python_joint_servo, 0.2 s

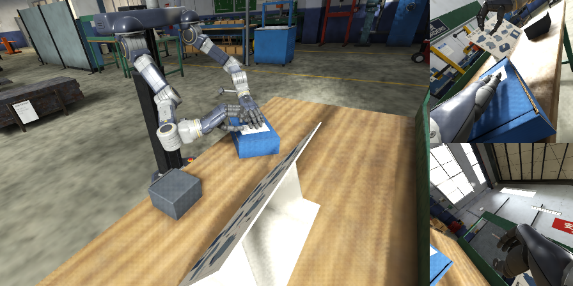R joints 21 54 42 37 -112 89 78, 674 -330 195, 69 56 -45, 28 37 89, 22, tips 15 28 124, 21 65 125, 4 65 125, -13 66 122, -28 68 109. L joints 14 52 -76 71 42 -39 10, 573 -85 38, 16 -15 -97, -67 71 -22, 30, tips 55 -104 74, 27 -143 97, 5 -154 101, -17 -144 98, -39 -121 88. Torso joints 576. Base. Camera 965 -902 521, -49 69 -53, 84 54 -8
right.servo_j([0.364, 0.935, 0.725, 0.650, -1.961, 1.548, 1.362])
right.gripper.move(0.022)
right.move_thumb(0.015, 0.028, 0.124)
right.move_index(0.021, 0.065, 0.125)
right.move_middle(0.004, 0.065, 0.125)
right.move_ring(-0.013, 0.066, 0.122)
right.move_little(-0.028, 0.068, 0.109)
left.servo_j([0.245, 0.905, -1.322, 1.239, 0.727, -0.687, 0.167])
left.gripper.move(0.030)
left.move_thumb(0.055, -0.104, 0.074)
left.move_index(0.027, -0.143, 0.097)
left.move_middle(0.005, -0.154, 0.101)
left.move_ring(-0.017, -0.144, 0.098)
left.move_little(-0.039, -0.121, 0.088)
torso.move(0.576)
base.move(0.000, 0.000, 0.000)

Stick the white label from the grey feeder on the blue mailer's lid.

right.servo_j([0.365, 0.938, 0.724, 0.644, -1.962, 1.546, 1.359])
right.move_index(0.021, 0.064, 0.125)
right.move_little(-0.027, 0.068, 0.109)
left.servo_j([0.237, 0.920, -1.317, 1.197, 0.770, -0.698, 0.143])
left.gripper.move(0.026)
left.move_index(0.026, -0.143, 0.097)
left.move_middle(0.002, -0.147, 0.108)
left.move_ring(-0.018, -0.142, 0.100)
left.move_little(-0.040, -0.123, 0.085)
